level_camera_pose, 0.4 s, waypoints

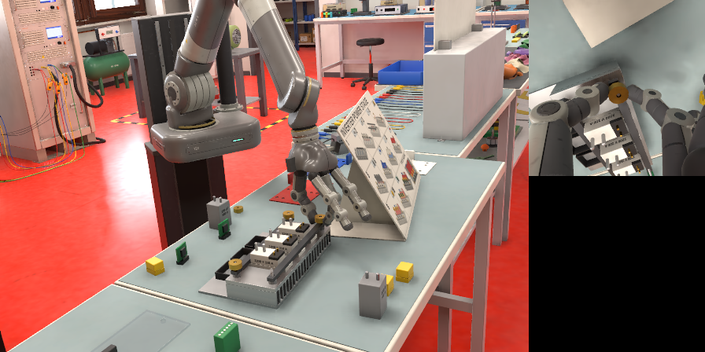R 81 528 1188, 11 99 -12, 65 -16 -74, 20, tips 0 -22 175, 30 111 168, 0 22 178, -30 111 168. Base. Camera 606, -3 34 94, 100 8 0
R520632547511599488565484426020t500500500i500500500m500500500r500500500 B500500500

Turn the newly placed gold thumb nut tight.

R520632547510599487564484425024t500498500i500504497m500502500r500503497
